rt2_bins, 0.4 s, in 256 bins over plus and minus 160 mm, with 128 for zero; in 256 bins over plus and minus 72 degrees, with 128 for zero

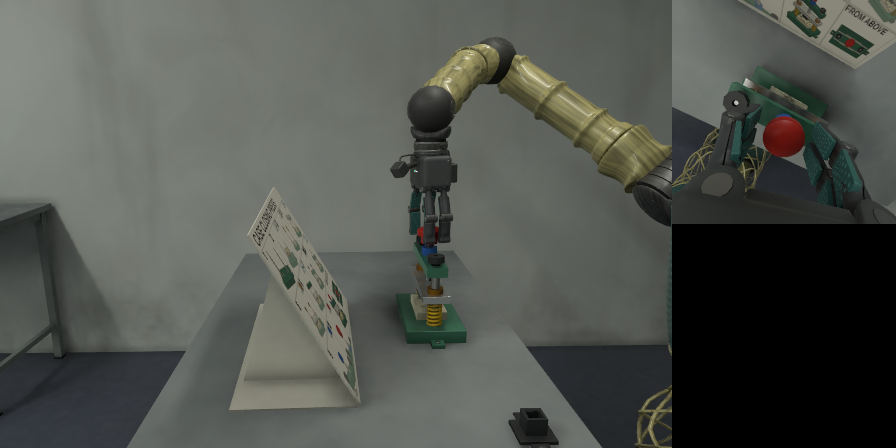R 622 -189 190, 0 0 -100, 5 -100 0, 66. Camera 946 785 439, -14 -96 -22, -99 15 -2

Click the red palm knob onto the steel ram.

0 124 127 162 128 124 128 106
